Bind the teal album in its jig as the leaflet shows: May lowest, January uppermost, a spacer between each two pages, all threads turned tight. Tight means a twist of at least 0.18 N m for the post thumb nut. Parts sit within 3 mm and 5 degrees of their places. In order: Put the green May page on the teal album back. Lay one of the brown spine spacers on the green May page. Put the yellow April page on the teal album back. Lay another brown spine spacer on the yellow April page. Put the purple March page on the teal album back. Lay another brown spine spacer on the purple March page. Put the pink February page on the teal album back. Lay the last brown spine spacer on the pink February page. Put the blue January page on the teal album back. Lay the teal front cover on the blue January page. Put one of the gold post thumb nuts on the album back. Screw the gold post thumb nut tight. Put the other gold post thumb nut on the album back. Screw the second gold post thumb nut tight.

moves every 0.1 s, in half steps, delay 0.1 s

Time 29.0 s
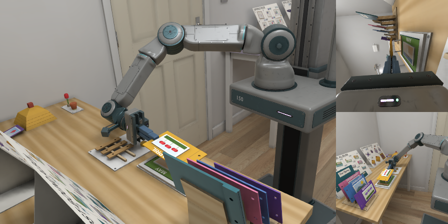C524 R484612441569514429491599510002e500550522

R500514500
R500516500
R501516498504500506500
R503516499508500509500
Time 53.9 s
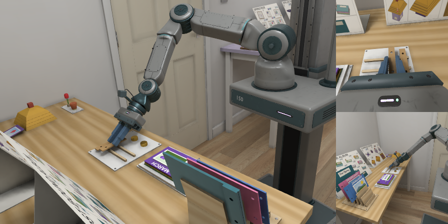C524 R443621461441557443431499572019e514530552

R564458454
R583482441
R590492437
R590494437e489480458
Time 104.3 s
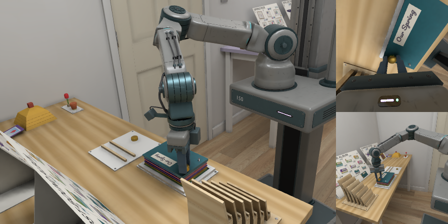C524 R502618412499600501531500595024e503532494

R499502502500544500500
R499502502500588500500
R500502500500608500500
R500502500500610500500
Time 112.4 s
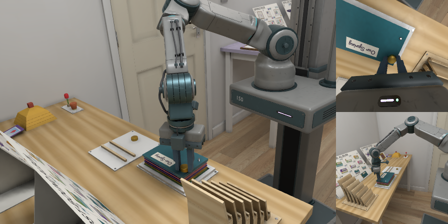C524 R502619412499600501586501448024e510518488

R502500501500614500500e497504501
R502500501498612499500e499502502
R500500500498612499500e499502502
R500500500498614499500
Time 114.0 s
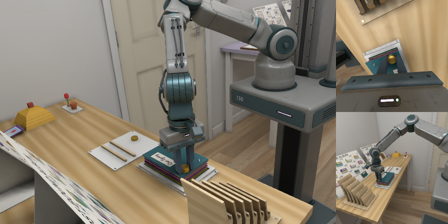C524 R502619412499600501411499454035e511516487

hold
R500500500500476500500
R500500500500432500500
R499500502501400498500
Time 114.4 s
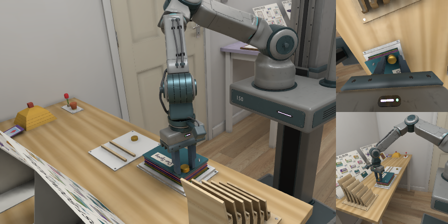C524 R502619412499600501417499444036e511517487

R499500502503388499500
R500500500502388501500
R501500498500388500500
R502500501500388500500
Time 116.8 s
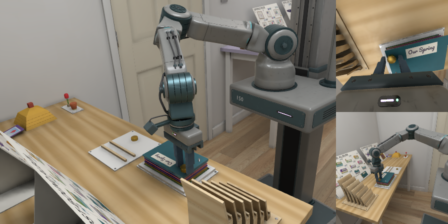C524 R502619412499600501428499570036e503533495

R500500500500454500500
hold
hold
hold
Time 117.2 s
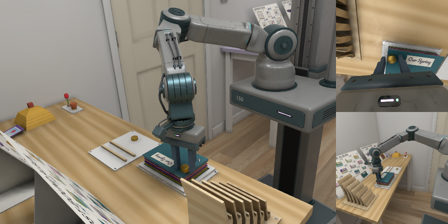C524 R502619412499600500416499553036e503534495

R500500500500500500464
hold
hold
hold
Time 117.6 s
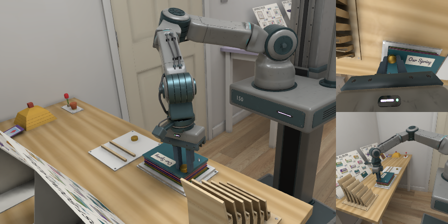C524 R502619412499600500415499553024e503534495

R500498500500524500500
R500498500500568500500
R500500500500600500500
R498500499500610500500
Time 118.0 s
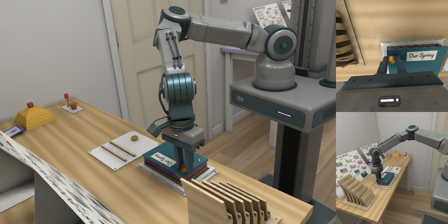C524 R502619412499600500436499576024e503533495

R498500499500612500500
R497498501500614500500
R497498501499614502500
R497500501499612502500
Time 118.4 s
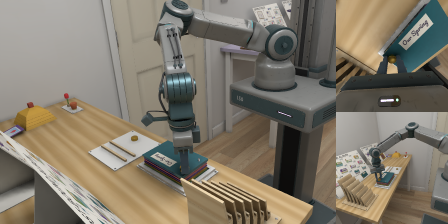C524 R502619412499600500510500599024e505528493

R499500502500612500500
R499500502500614500500
R499500502500614500500
R499498502500612500500
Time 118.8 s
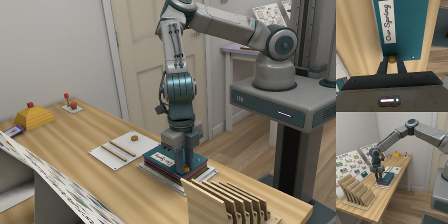C524 R502619412499600500585501553024e508521490

R499500502500612500500
R499500502500614500500e506488494
R499500502500614500500
R499500502500612500500e499502502
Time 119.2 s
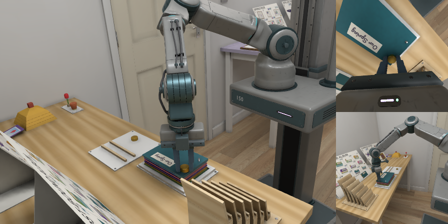C524 R502619412499600501599501486024e510518488

R499500502500612500500e499502502
R501500503500614500500e496506505
R502500501498614499500
R502500501498612499500e499502504
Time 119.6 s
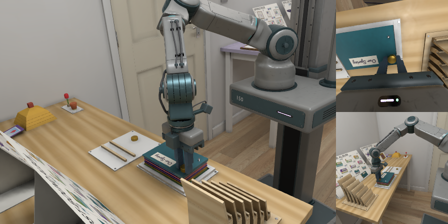C524 R502619412499600501550501413024e510518488

R500500500498612499500
R500500500498614499500e497504501
R500500500498614499500
R500500500498612499500e497504503
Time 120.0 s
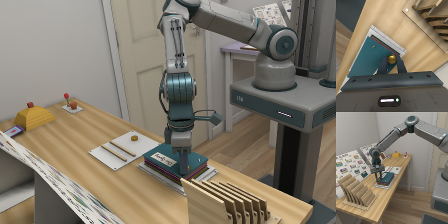C524 R502619412499600501472500404024e510518488

R500500500498612499500e499502502
R501500498498614499500
R501500498500590500500
R501500498500546500500
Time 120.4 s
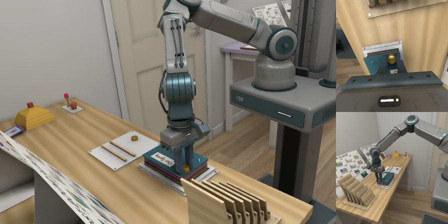C524 R502619412499600501414500449024e511516487

hold
hold
R500500500500500500512
hold
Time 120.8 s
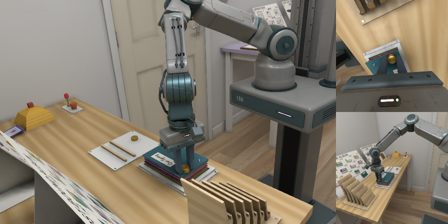C524 R502619412499600501411500454034e511516486

hold
hold
R500498500500492500500
R500498500500454500500
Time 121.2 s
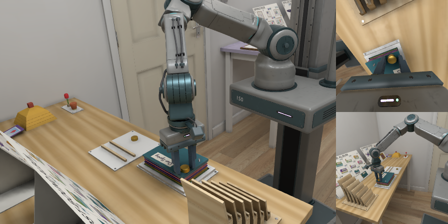C524 R502619412499600501412500452036e511516486

R499500502500412500500
R499502502500390500500
R500500500500386500500
R500500500500384500500
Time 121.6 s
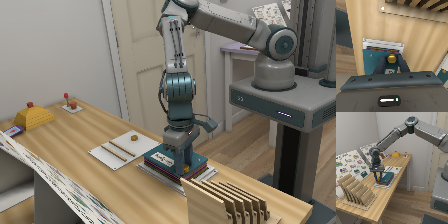C524 R502619412499600500454500411036e509519489

R500500500502384501500
R500500500502384501500
R500500500500386500500
R499500502500386500500
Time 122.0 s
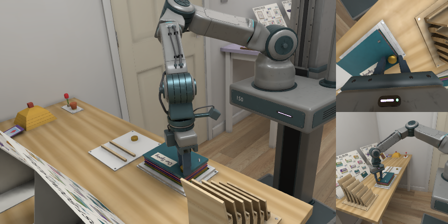C524 R502619412499600501534501406036e506525492

R502500501500384500500
R500500500502384501500
R500500500502386501500
R499500502502386501500
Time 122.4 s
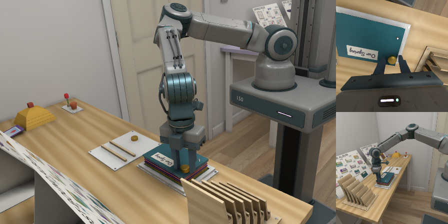C524 R502619412499600501592501461036e504530494

R500500500500384500500e500498500
R500500500500384500500
R500498500500384500500
R502500501500386500500e501498498
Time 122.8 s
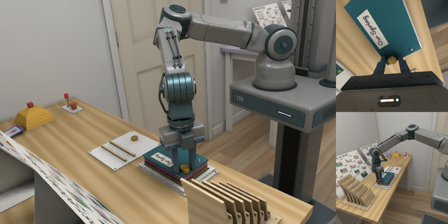C524 R502619412499600501586500550036e503533495

R500500500500386500500
R501498498499384502500
R500502500500384500500e501500498
R498500499500384500500e506486496
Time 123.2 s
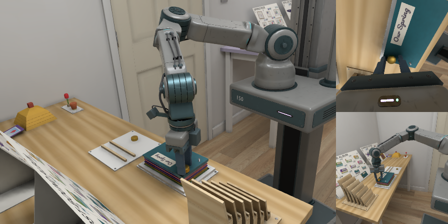C524 R502619412499600500522500598036e503533495

R500498500502384501500
R502500501502386501500e497508503
R499500502500386500500e501496498
R500500500500384500500
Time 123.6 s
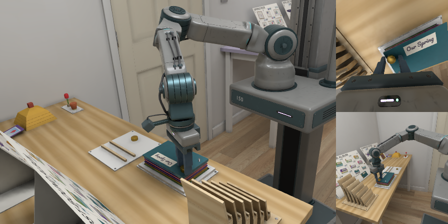C524 R502619412499600501453499588036e503533494

R500498500500384500500
R500500500500386500500
R500500500500392500500
R502500501500430500500
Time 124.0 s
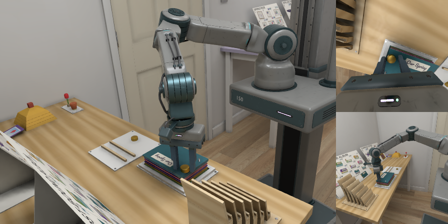C524 R502619412499600501401499516036e502535495

R498500499500472500500
hold
R500500500
R502500501500500500464
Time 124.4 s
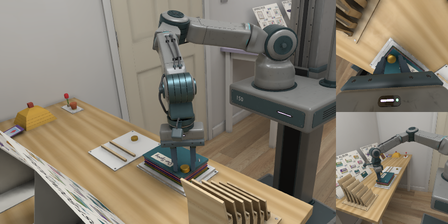C524 R502619412499600501400499504036e502536495

hold
hold
hold
R497500501500508500500
R498500499500546500500
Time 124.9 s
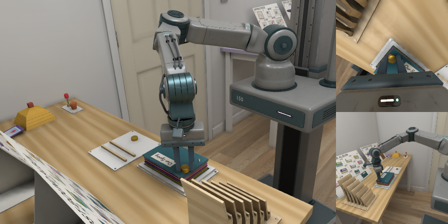C524 R502619412499600501400499504024e502536495

R500500500500588500500
R498500499500612500500
R498500499500616500500
R497500501500616500500
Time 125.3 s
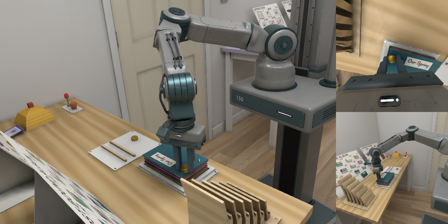C524 R502619412499600501421499561024e503532494

R497500501499616502500
R497500501499618502500
R497500501499618502500
R498500499500616500500
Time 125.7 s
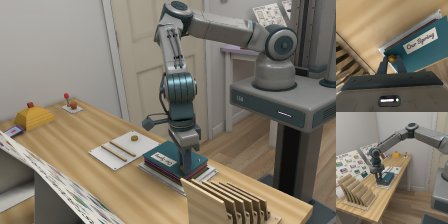C524 R502619412499600501480499598024e505528493

R497500501500616500500
R497500501498616499500
R497500501499616502500
R497500501499616502500
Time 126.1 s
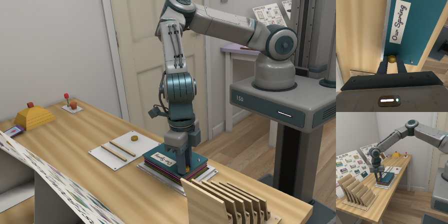C524 R502619411500600500567500575024e508522490

R499500502500616500500
R499500502500616500500e509486492
R499500502500616500500e506492496
R499500502500616500500e499500502
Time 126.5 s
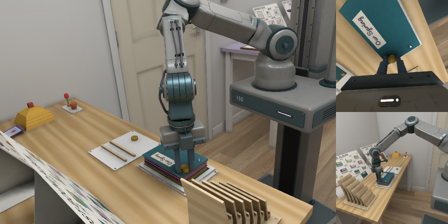C524 R502619412499600500600501502024e510519488

R499500502500616500500e500498500
R499500502500616500500e497502501
R501500503498614499500e500498500
R501500503498614499500e499502504
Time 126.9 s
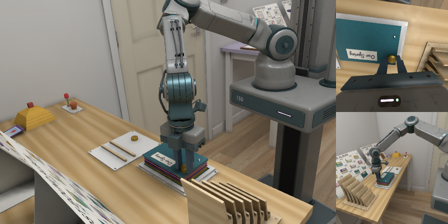C524 R502619412499600501569502428024e509518488

R502500501498616499500e500500500
R500500500499616497500e497504501
R500500500498616499500e500500500
R500500500498616499500e499504504
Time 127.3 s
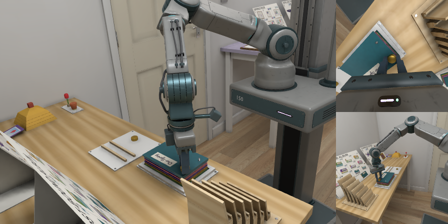C524 R502619412499600501494501400024e509519488

R501500498498614499500
R501500498498614499500
R501500498498608499500
R501500498499570502500
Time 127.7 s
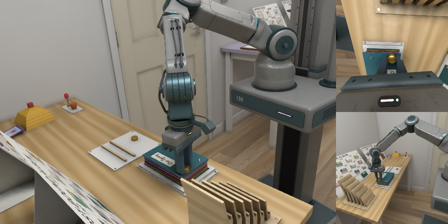C524 R502619412499600501423500436024e512515486

R499500497499528502500
hold
hold
R500500500500500500512
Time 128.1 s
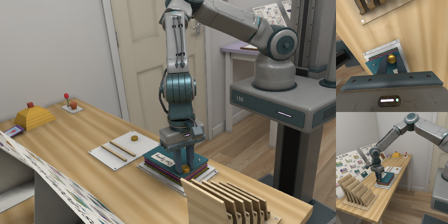C524 R502619412499600501411499454024e512514485

hold
R500500500
hold
R500500500500492500500
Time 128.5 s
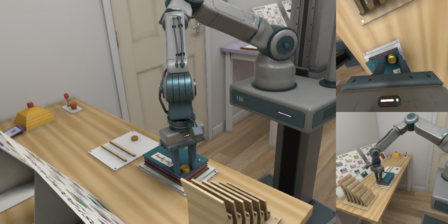C524 R502619412499600501411499454036e512514485

R500500500500454500500
R500500500500412500500
R499500502500390500500
R499500502500386500500
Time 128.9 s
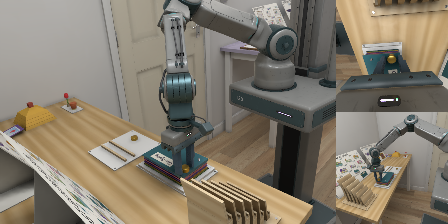C524 R502619412499600501445500416036e510518488

R500500500502384501500
R500500500502384501500
R500500500500384500500
R499500502500386500500
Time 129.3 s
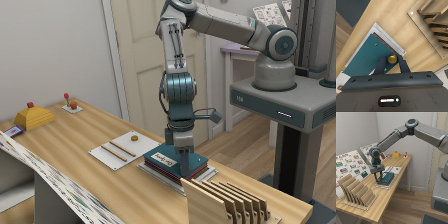C524 R502619412499600501514501401036e507523490

R499500502502386501500
R500500500502384501500
R500500500500384500500
R499502502500386500500
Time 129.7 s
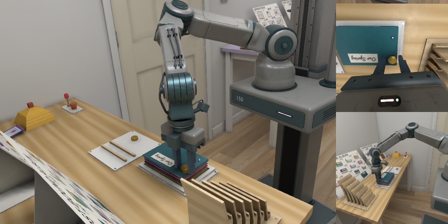C524 R502619412499600501582501443036e505528493

R502500501502386501500
R501500498502384501500e497508501
R500500500500384500500e501498498
R499500502500384500500
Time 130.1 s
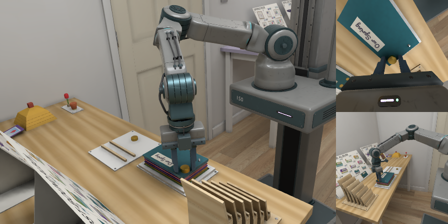C524 R502619412499600501595501532036e504532494

R502500501500384500500e497508501
R500500500500386500500e501496496
R500500500500386500500
R500500500502384501500
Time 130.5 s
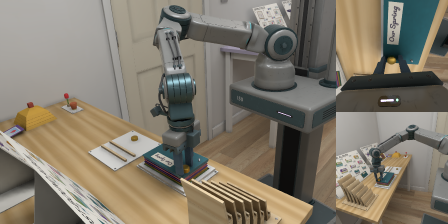C524 R502619412499600500542500591036e503532494

R500502500500384500500e501496496
R498498499500384500500
R500498500499386502500
R500502500500386500500e500502500
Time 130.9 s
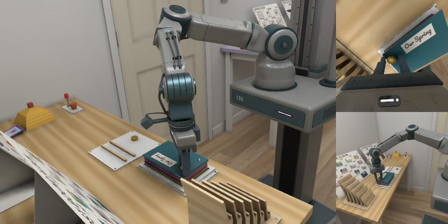C524 R502619412499600501462499592036e503533494

R500500500500384500500e505486497
R503498499500384500500
R502500501500384500500
R497500501500392500500
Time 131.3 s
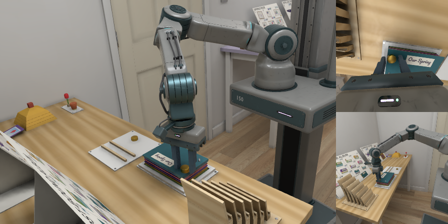C524 R502619412499600501410499544036e503532494

R498498499500430500500
R500500500
hold
hold
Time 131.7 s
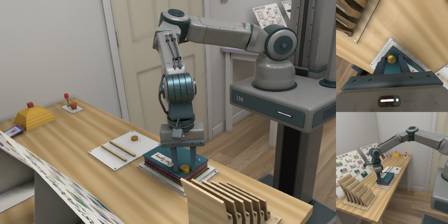C524 R502619412499600501400499504036e502535495

R500500500500500500464
hold
hold
hold
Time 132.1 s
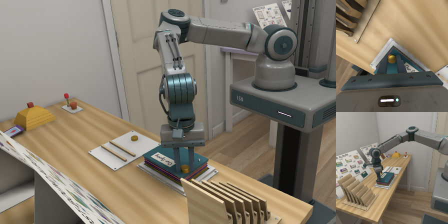C524 R502619412499600501400499504024e503535495

R497500501500508500500
R497500501500548500500
R497500501500590500500
R497500501500614500500
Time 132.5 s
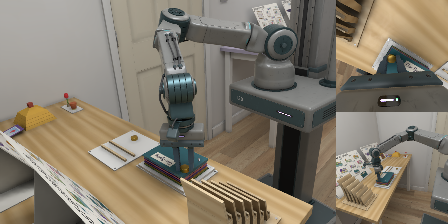C524 R502619412499600501406499534024e503533495

R498500499500618500500
R497500501500620500500
R497500501499620502500
R496500501499620502500
